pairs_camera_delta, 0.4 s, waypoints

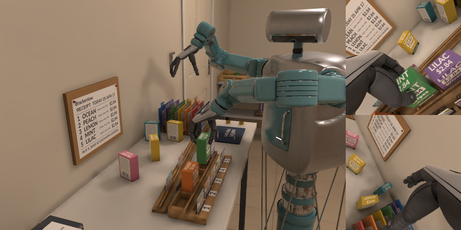R 59 -196 1365, 3 95 30, -99 7 -14, 96, tips 15 -12 123, 21 106 124, 4 106 125. L 113 95 1069, 3 95 31, 93 8 -35, 31, tips 15 -22 124, 22 -68 125, 4 -68 126. Base. Camera 1406, -3 -95 -30

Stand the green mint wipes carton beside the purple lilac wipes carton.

R: position x=+0 y=-1 z=+0 | L: position x=-2 y=+10 z=+3 grip=-15 thumb thumb_x=+1 thumb_y=-11 thumb_z=-2 index index_x=+0 index_y=+6 index_z=-1 middle middle_x=+0 middle_y=+5 middle_z=-1 | base forward=+0 left=+1 turn_left=+0.0
